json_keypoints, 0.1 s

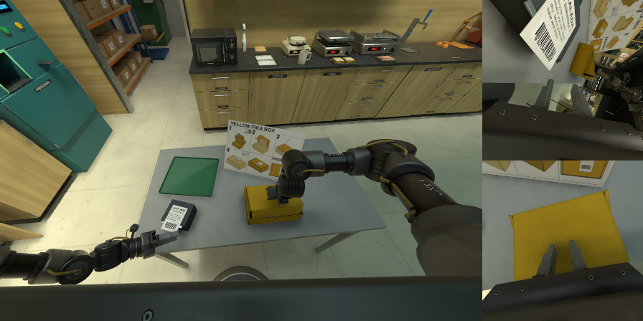R 458 -163 157, 31 2 -95, 7 -100 0, 26. L 312 267 108, 38 -80 -47, 17 -43 88, 34. Base. Camera 127 -1 812, 64 -1 -77, -2 -100 0
{"right": {"points": [420.7, -165.6, 271.2, 455.9, -140.2, 157.0, 459.1, -185.9, 157.0]}, "left": {"points": [266.6, 363.2, 163.8, 316.5, 255.4, 131.8, 307.4, 278.9, 84.0]}, "base": [0.0, 0.0, 0.000]}

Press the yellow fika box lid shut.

{"right": {"points": [420.9, -166.0, 270.8, 456.1, -140.7, 156.6, 459.3, -186.3, 156.6]}, "left": {"points": [260.1, 414.2, 143.4, 320.5, 308.7, 124.7, 307.9, 324.2, 74.5]}}
